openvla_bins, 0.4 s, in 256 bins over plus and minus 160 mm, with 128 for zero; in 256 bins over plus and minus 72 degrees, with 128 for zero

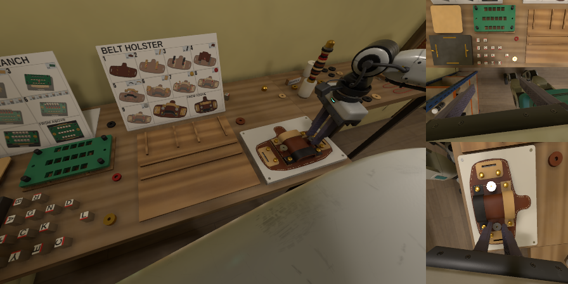R 343 -18 540, 0 62 79, -3 -79 62, 28. L -378 98 125, 0 62 79, 90 -34 26, 128. Base. Head -25 52. Camera 473, 0 -62 -79

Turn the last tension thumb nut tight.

128 128 128 128 74 60 56 128 128 128 128 128 128 255 128 128 128 128 128
